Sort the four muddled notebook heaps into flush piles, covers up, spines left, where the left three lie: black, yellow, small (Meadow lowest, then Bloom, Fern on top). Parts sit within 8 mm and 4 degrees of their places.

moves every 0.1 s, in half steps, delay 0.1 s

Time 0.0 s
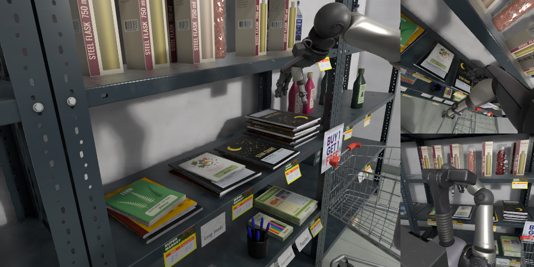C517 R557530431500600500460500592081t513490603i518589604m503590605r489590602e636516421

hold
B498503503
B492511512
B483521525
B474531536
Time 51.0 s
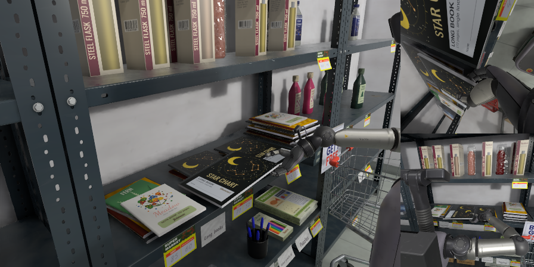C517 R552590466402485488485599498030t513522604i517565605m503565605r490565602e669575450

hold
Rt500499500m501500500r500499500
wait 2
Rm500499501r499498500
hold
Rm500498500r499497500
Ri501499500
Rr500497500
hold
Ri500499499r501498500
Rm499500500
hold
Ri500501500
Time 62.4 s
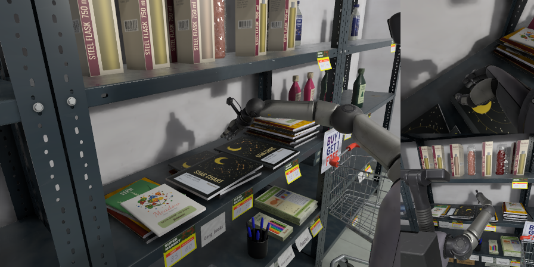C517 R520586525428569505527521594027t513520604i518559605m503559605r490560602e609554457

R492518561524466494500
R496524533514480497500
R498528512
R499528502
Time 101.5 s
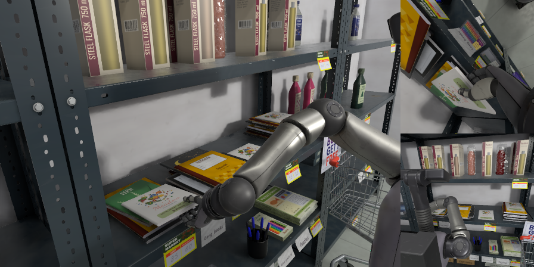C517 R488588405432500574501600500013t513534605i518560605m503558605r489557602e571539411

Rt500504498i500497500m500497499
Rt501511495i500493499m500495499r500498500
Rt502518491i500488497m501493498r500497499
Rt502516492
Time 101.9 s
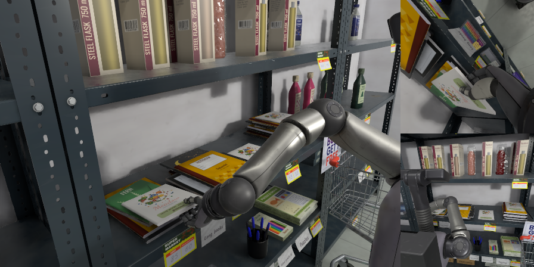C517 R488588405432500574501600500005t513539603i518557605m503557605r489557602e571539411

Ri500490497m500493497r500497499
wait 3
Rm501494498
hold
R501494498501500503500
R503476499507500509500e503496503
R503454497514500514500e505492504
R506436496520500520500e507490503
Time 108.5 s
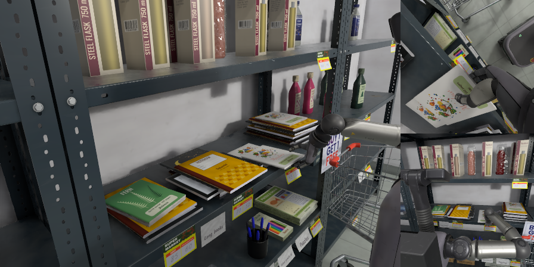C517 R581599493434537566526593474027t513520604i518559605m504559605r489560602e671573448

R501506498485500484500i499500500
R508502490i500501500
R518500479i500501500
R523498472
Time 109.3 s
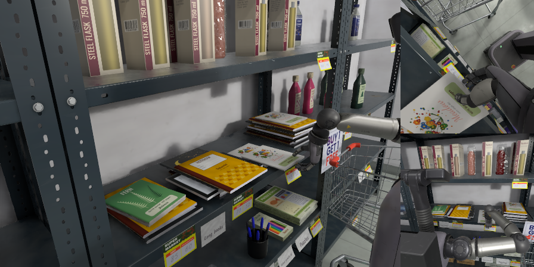C517 R586601489440553560537585463027t513520604i518559605m504559605r489560602e670571449

hold
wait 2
R499498497
R498494489496492494500
R498486471487478484500
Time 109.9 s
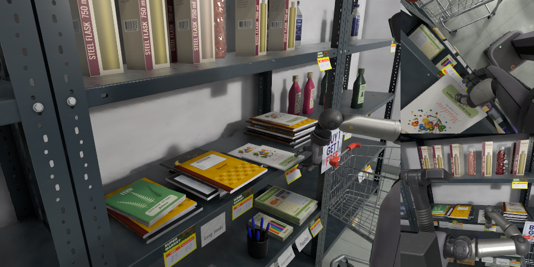C517 R587602488440553560537585463027t513520604i518559605m504559605r489560602e671572448

R487478467481466476500
R466476477479458471500
R450478496482464474500
R448488515489476485500
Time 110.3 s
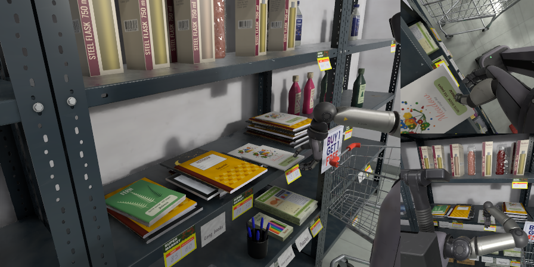C517 R583599483438566542556575464027t513520604i518559605m504559605r489560602e666565451

R453494527496490494500
R458498533
R458498538
R456498537
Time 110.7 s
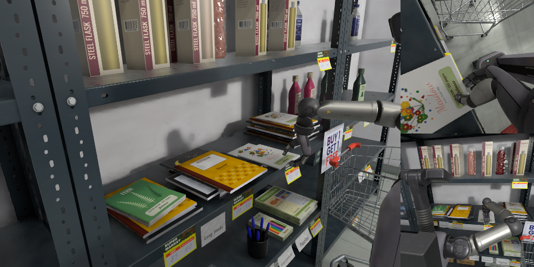C517 R576598488439571535562571465027t513520604i518559605m504559605r489560602e656556454

R459498536
R462498533
R471498526
R478498519
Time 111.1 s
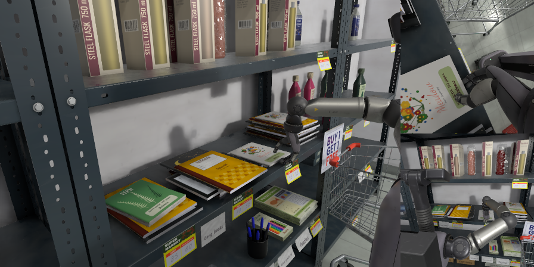C517 R569598494439571535562571465027t513520604i518559605m504559605r489560602e648552456

R488498510
R492498504
R501496496
R508490490
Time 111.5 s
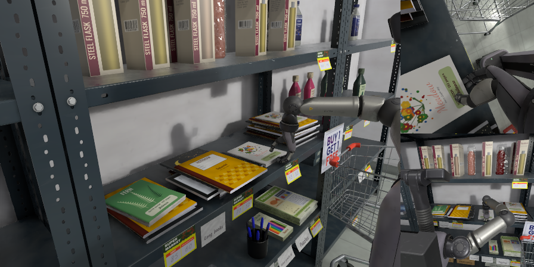C517 R567598497438571535561571465027t513520604i518559605m504559605r489560602e644551456

R519464477507508509500
R529424464517520528500
R535388453532534546500
R534368449541542556500
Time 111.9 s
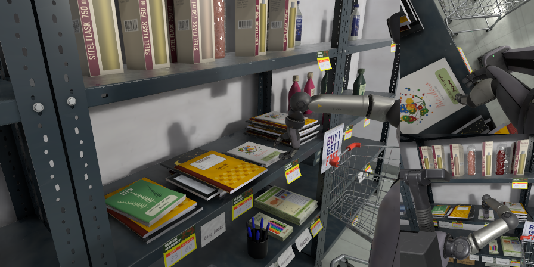C517 R569593494437566540556575465027t513520604i518559605m504559605r489560602e650551455

R526386459537536548500
R512430474525522531500
R504472491510510512500
hold
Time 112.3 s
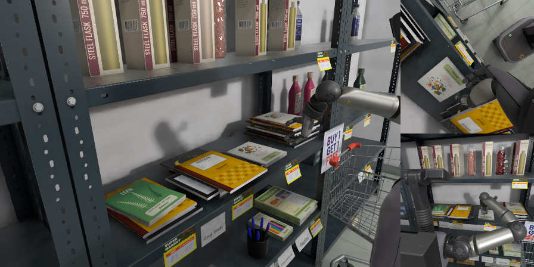C517 R574572487433535566525594476027t513520604i518559605m504559605r489560602e663556450

hold
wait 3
R497500497
hold
R497500497
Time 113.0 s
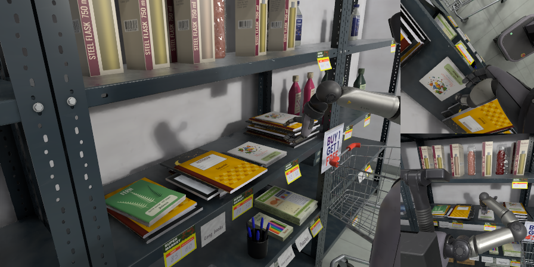C517 R574572488434534566524594476027t513520604i518559605m504559605r489560602e664556450

hold
hold
Re499508504
Re496520509
Re493526512
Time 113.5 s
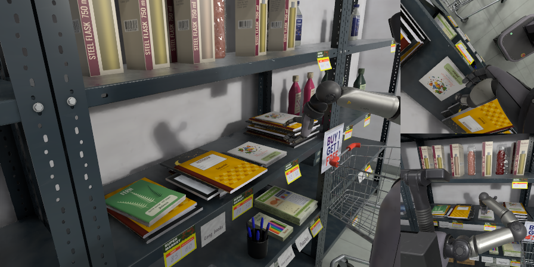C517 R574572487433534566524594476027t513520604i518559605m504559605r489560602e663557450

Re493528512
Re491526512
Re494526511
Re492524510
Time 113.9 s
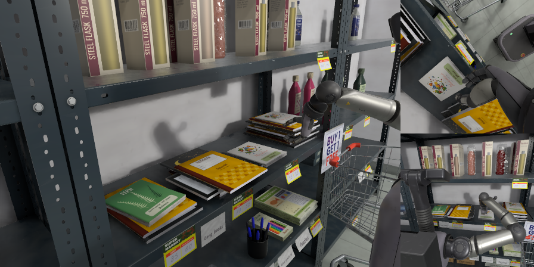C517 R574572487434534566524594476027t513520604i518559605m504559605r489560602e662561452

Re492524510
hold
Re490522509
Re490524509
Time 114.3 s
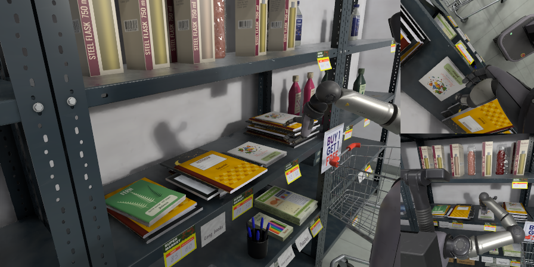C517 R574572487434534566524594476027t513520604i518559605m504559605r489560602e661565454

Re485528511
hold
hold
hold
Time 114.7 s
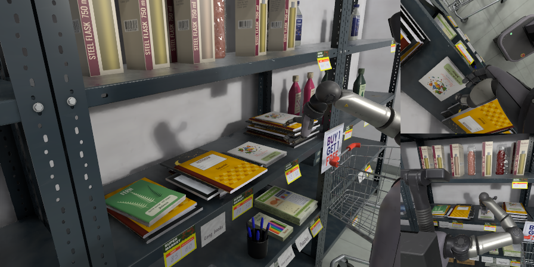C517 R574572487434534566524594476027t513520604i518559605m504559605r489560602e659569455

hold
hold
R513500483
R528498470
R539498459
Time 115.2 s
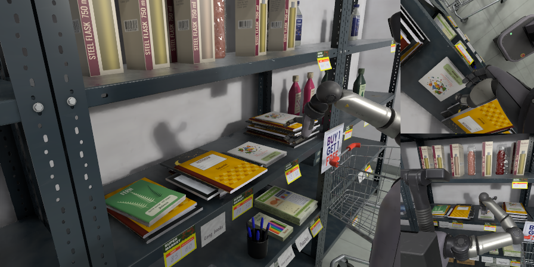C517 R575572486434534566524594476027t513520604i518559605m504559605r489560602e659569455

R538498461
R525500473
R512500485
hold
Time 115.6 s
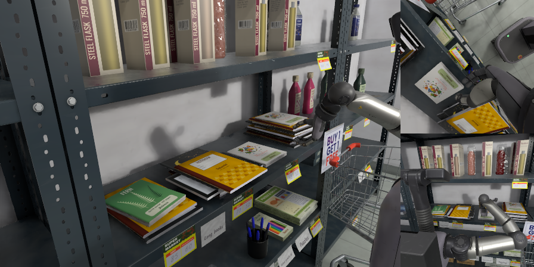C517 R581572481434534567524594476027t513520604i518559605m504559605r489560602e665570452

hold
hold
B503497500
B512489500
B523478500
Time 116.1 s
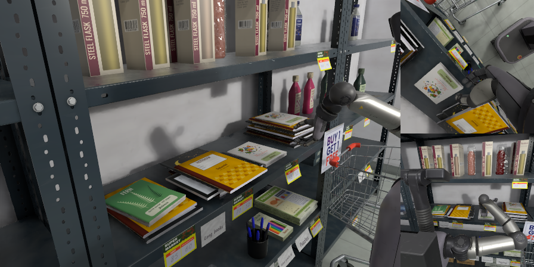C517 R581572480434534566524594476027t513520604i518559605m504559605r489560602e666570452

B534469500
B539464500
B540463500
B535467500
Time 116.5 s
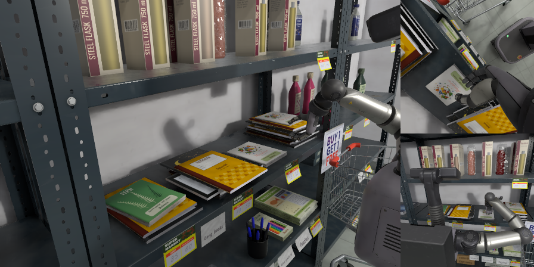C517 R580572495434534567524594476027t513520604i518559605m504559605r489560602e665570469

B527475500
B515487500
hold
hold
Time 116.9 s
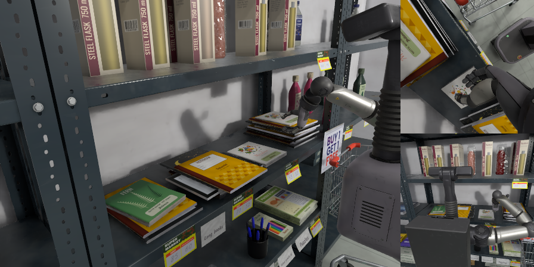C517 R579573515434535566524594475027t513520604i518559605m504559605r489560602e664570486

hold
hold
hold
hold
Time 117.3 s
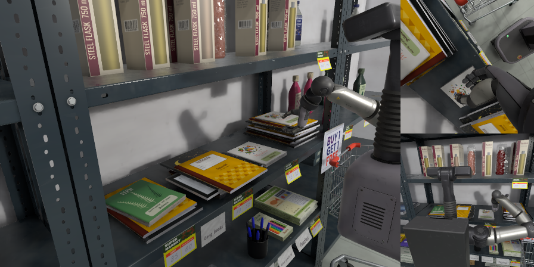C517 R580572513434534566524594476027t513520604i518559605m504559605r489560602e664570485

hold
R518488503525488503500
R539480510546474502500
R546480532559460492500
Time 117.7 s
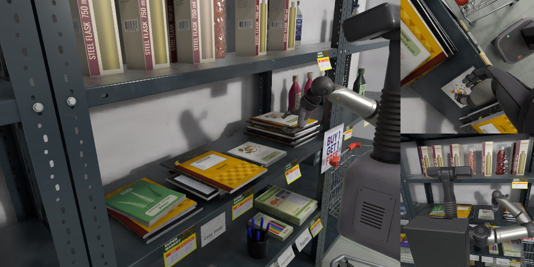C517 R580572513433534566524594476027t513520604i518559605m504559605r489560602e665570484

R537488555557454474500
R517496585557448457500
R501498611559444450500
R487498632563438445500
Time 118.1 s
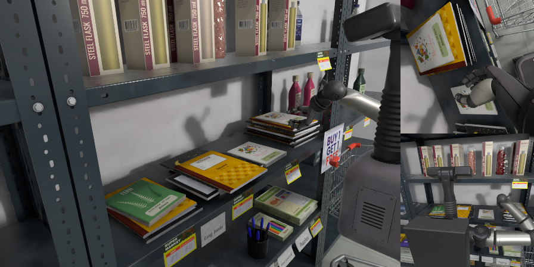C517 R586569522419520555535592518027t513520604i518559605m504559605r489560602e675574477

R475496647567436446500
R464496658569434447500
R457496661568432449500
R450496661565432452500
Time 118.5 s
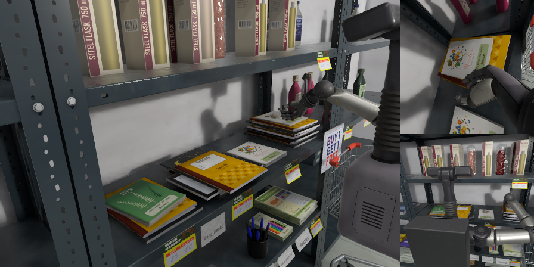C517 R583569545410531532545562564027t513520604i518559605m504559605r489560602e670573481

R447496653560434454500
R449500626546448457500e383488555
R453508598531462456500e381484543
R455512575521472456500
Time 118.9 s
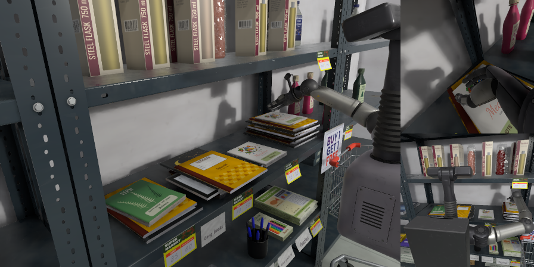C517 R576569571414549511525524594027t513520604i518559605m504559605r489560602e654570491

R453512568516476457500
R459516553511480464500
R472524530507488477500
R486526510
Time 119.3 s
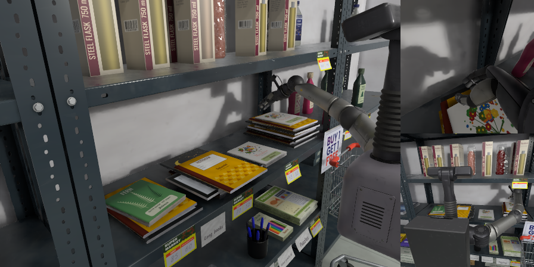C517 R569572584427568504514509599027t513520604i518559605m504559605r489560602e632566496

R497518501501500496500
hold
hold
hold
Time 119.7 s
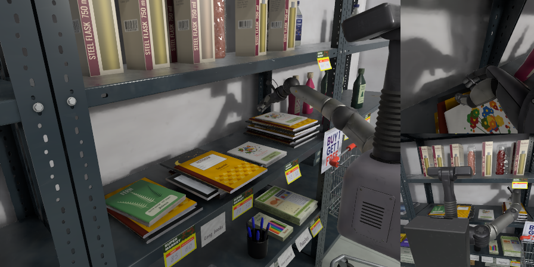C517 R568576585431572503513507599027t513520604i518559605m504559605r489560602e628566496

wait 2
R500496496
R500496494
R500494494
hold
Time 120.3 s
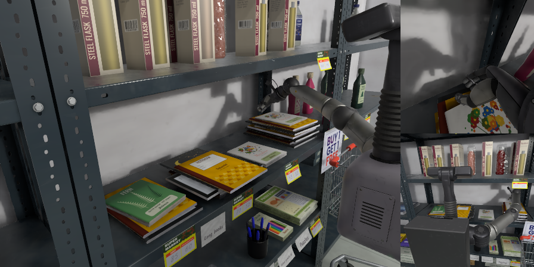C517 R568576585431572504513507599027t513520604i518559605m504559605r489560602e628566496

hold
hold
R499506497
R501514496
R511514487
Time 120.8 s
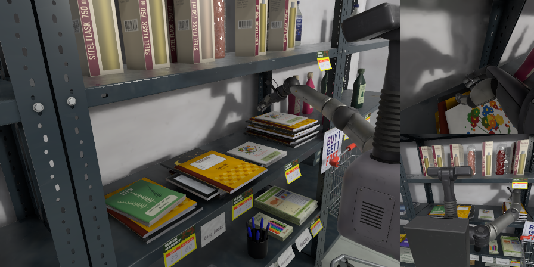C517 R568576585431572504513507599027t513520604i518559605m504559605r489560602e629566496

R522506474
R541498453
R556496436
R567498425
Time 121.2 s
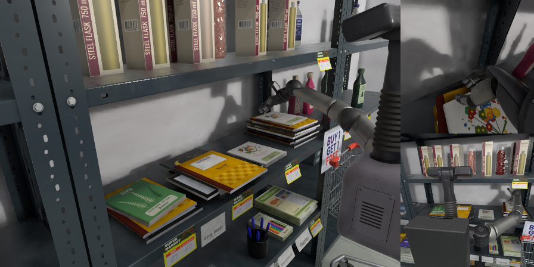C517 R571578582431572504513507599027t513520604i518559605m504559605r489560602e637568495

R567498423
R556498436
R542498452
R524498470
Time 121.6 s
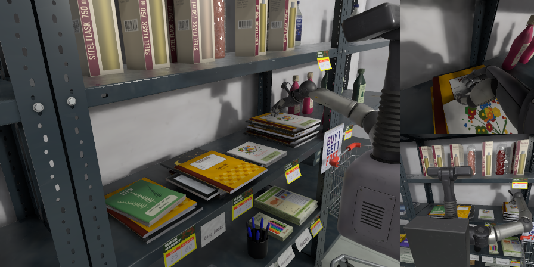C517 R582578569431572504513507599027t513520604i518559605m504559605r489560602e656571490

R510496485r500499500
R502476494
R501456496499500502500
R522452481499504515500
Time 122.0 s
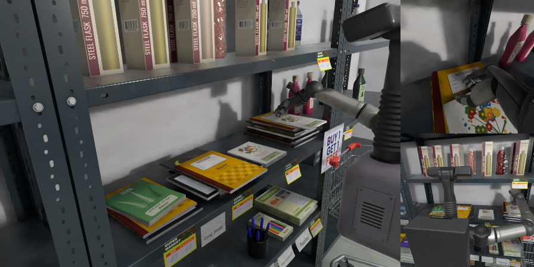C517 R585578566431572504513507599027t513520604i518559605m504559605r489560602e660571488

R551464459496510528500
R588480435491518541500
R611490415484526548500
R625496406468544546500e615530393
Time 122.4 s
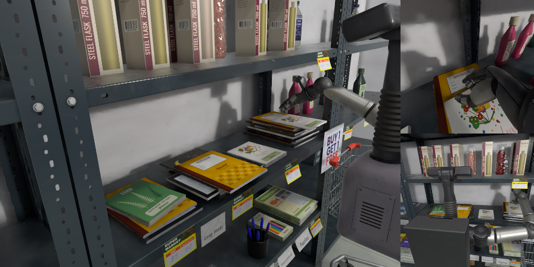C517 R592570561422562506517511598027t513520604i518559605m504559605r489559602e668573483

R626500404450564541500
R616500413432580539500
R600502426424590538500
R575502447422590537500
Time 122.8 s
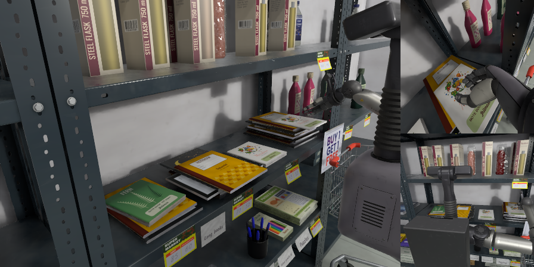C517 R613569545413543522541541582027t513520604i518559605m504559605r489559602e684577466

R551502466424586538500
R532504478428582539500
R523506485431580542500
R517510489437576543500
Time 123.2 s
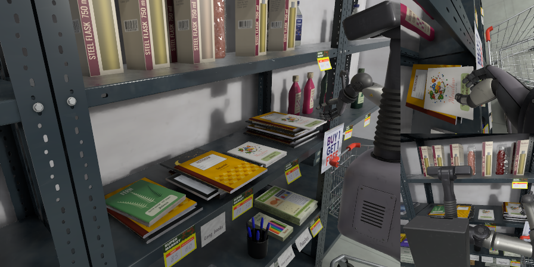C517 R624570539421539547555579528027t513520604i518559605m504559605r489559602e685577465

R514512490446568542500
R509514493460554534500
R507516494472538524500
R501528496479522509500
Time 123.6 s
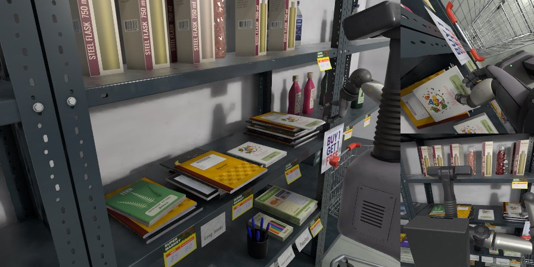C517 R627572538435539565535592480027t513520604i518559605m504559605r489559602e683577467

R498540499482510496500
R495550502482502487500
R495548502483500483500
R495534502488500487500
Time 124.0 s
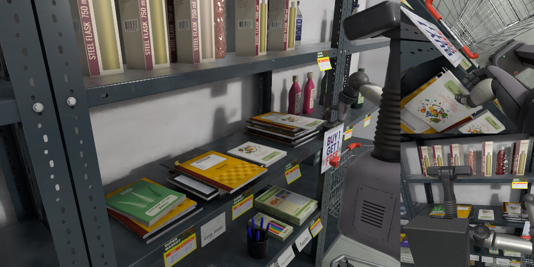C517 R628578537440546566531589466027t513520604i518559605m504559605r489559602e683577467

hold
hold
hold
hold
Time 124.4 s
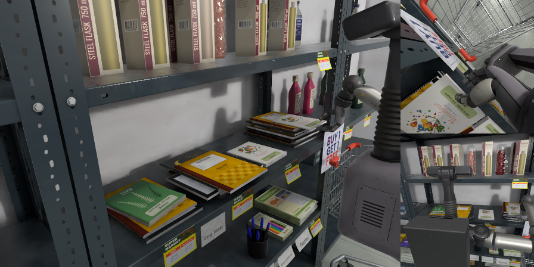C517 R627583538443553563535585461027t513520604i518559605m504559605r489559602e682576469

hold
hold
R498500499
Re503488499
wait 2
R498498499
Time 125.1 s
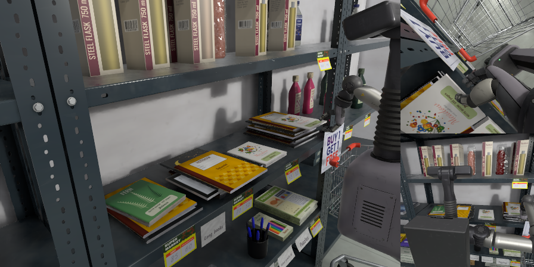C517 R627583538443553563536585461027t513520604i518559605m504559605r489559602e682576469

hold
R497498501
R491498507
R481500516
R474500524
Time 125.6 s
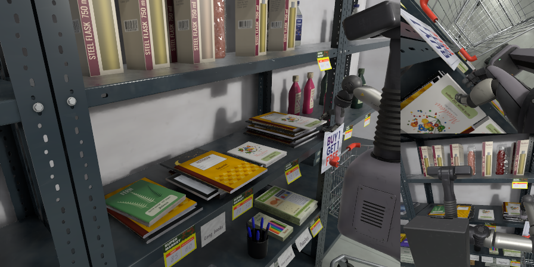C517 R627583539443553563535585461027t513520604i518559605m504559605r489559602e682575469

R470500529
R473498526
R478498519501500503500
R488492508511500511500
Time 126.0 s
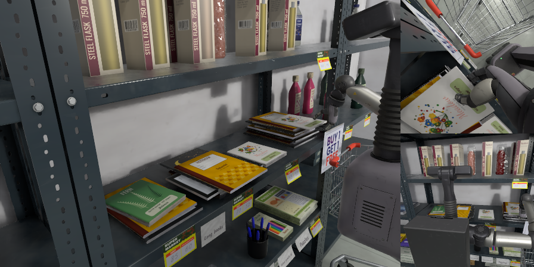C517 R622583543443553563535585461027t513520604i518559605m504559605r489559602e678574473

R498486499524500522500
R507476492542500537500
R511472487552500549500e571522403
R509472486552498549500
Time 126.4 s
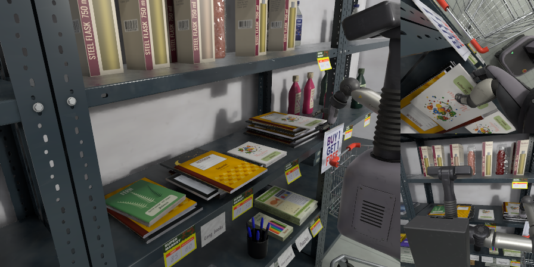C517 R622580544437533570523594475027t513520604i518559605m504559605r489560602e682576469

R507474488545498540500t500503500i500496500m500496500r500496500
R503482493527500525500t500504500i500495500m500495500r500495500
Ri500495500m500495500r500495500
R499498497503500503500t500503501i500494500m500495500r500495500
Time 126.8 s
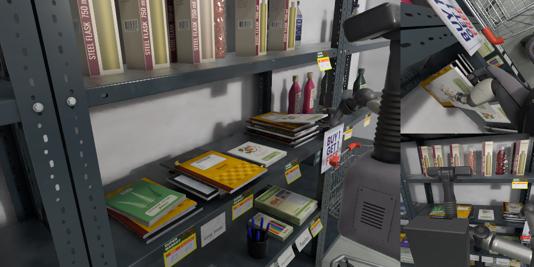C517 R623576543433502574501600499021t513522604i518556606m504556605r489556602e690580455

Rt500503501i500494500m500495500r500495500
Rt500504500i500494500m500494500r500495500
R498498499t500506500i500500499m500494500r500495500
Rt500506500m500494500r500495500
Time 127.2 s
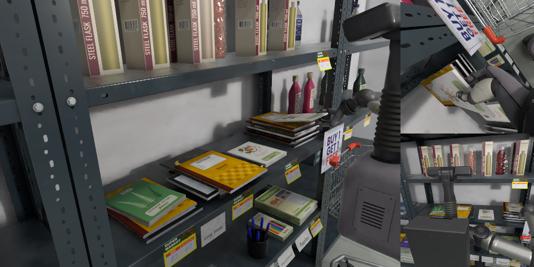C517 R623576542433501574500600499012t513526605i518551606m504551606r489550602e691580454

Rt499505500i500502500m500499500r500495500
Rt499506499m500500499r500494500
Rt500506498i500498500m500496498r500498499
Rt501514494i500493497m500494497r501496498
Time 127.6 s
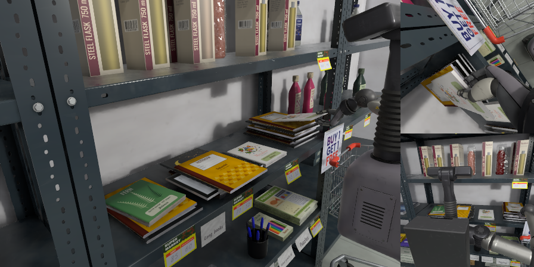C517 R623575543433501574501600499008t512530605i518552606m504549606r489547603e691580454

Rt503521491i499489496m500492497r501495498
Rt502521490i499490496m500492496r501495498
Rt502519491m501491496
Rr501496498
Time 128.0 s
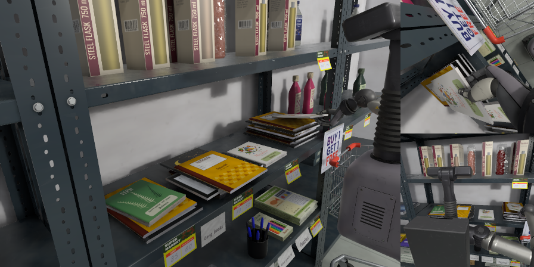C517 R623576543433501574501600499002t513533604i517549604m503547605r489545602e691580454

Rt501519492
hold
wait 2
R498496499501500503500
R499484497508500507500
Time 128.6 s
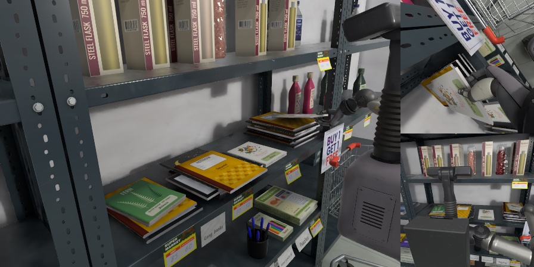C517 R623576543433501574501600499002t514533604i517549604m504547605r490545602e690580454

R501470496516500515500
R502458494523500519500t500519491r500498499
R502454494524500522500
R501464496517500517500
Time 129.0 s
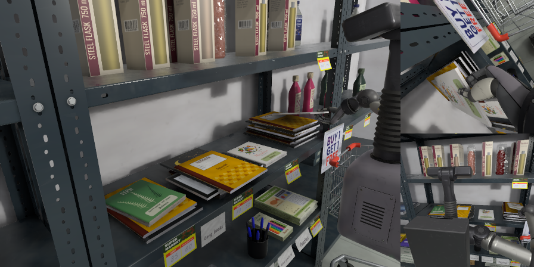C517 R623571542433491574494600507003t514533604i517549604m504547605r490544602e691582452

hold
hold
hold
hold
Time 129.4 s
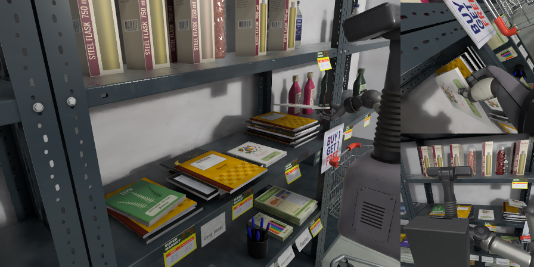C517 R624567542434481573487598514003t514533604i517549604m504547605r490544602e692584451

B499504500
B496514500
B492527500
B489541501
